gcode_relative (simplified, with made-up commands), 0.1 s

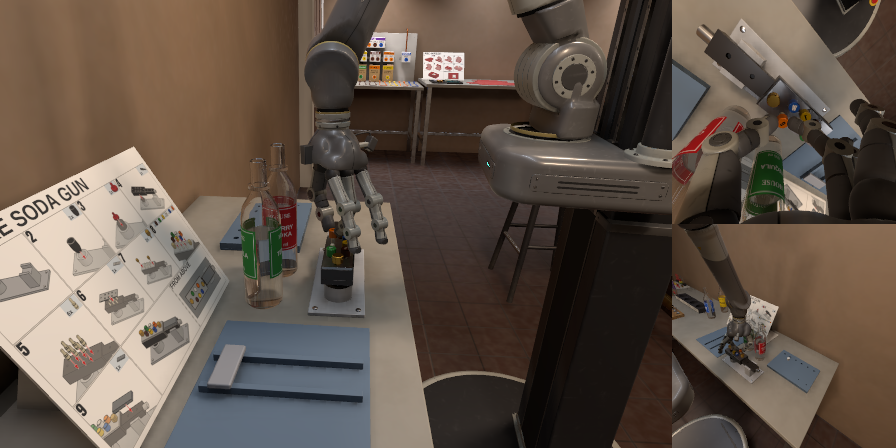R 428 120 130, -4 4 -100, -73 68 6, 11, tips 0 -20 176, 30 95 176, 0 15 178, -30 95 176. Base. Camera 298 879 451, 15 -91 -39, -98 -17 2

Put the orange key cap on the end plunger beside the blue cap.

G91 G1 X-0.1 Y0.2 Z-1.9 A0.0 B0.0 C0.0 S0.0
